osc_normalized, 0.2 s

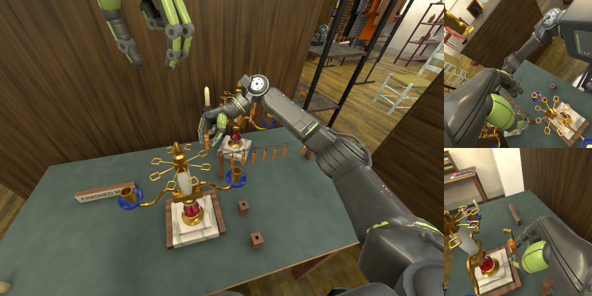R 497 -83 235, -57 42 -71, 59 81 0, 3, tips 16 34 124, 16 60 125, 7 45 63, -10 43 56, -22 42 51. L 383 1 507, 0 0 -100, 36 93 0, 36, tips 15 -21 124, 24 -72 125, 6 -73 125, -10 -40 66, -21 -39 60. Base. Head -15 42. Camera 104 -23 571, 72 -19 -67, -26 -97 0

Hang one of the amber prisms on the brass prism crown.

[-0.053, 0.175, 0.038, 0.003, 0.003, 0.250, 1.00, 0.000, 0.000, 0.000, 0.000, 0.000, 0.000, 0.000, 0.000, 0.000, 0.000, 0.000, 0.000, 0.000, 0.000, 0.000, 0.000, 0.005, 0.000, 0.000, 0.000, 0.000, 0.24, 0.000, 0.000, 0.000, 0.000, 0.000, 0.000, 0.000, 0.000, 0.000, 0.000, 0.000, 0.000, 0.000, 0.000, 0.000, 0.000, 0.000, 0.000, 0.000, 0.000]
